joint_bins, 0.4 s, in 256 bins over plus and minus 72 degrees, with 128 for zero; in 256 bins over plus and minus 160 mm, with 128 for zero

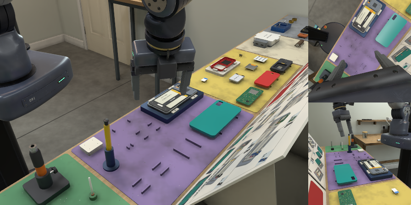R joints 6 44 75 13 71 46, 535 -2 157, -15 22 -96, 84 54 0, 91. Torso joints 545. Base. Camera 713 -456 449, -33 77 -55, 92 38 -1

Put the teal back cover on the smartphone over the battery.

118 145 112 149 121 164 212 128 128 128 128
